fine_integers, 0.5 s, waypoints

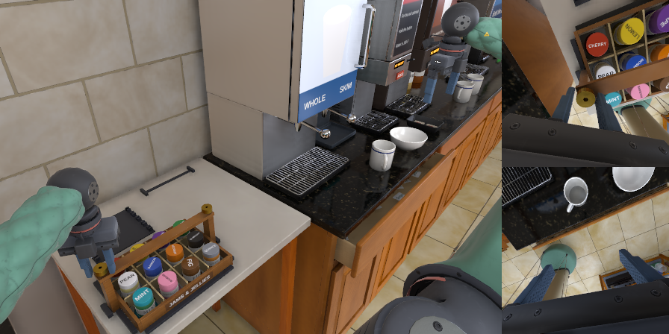R 508 -537 329, 0 0 -100, 0 -100 0, 110. L 631 474 131, 0 0 -100, -38 -92 0, 36. Base. Camera 6 503 717, 70 -48 -53, -58 -82 -2
50792,-53736,32929,-31414,2,30,11000,63090,47357,13116,30808,-6121,-52,3604,0,0,0

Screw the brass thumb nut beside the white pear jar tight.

50810,-53772,32890,-31411,3,20,11000,63118,47293,13175,30476,7466,46,3569,2,-1,-5
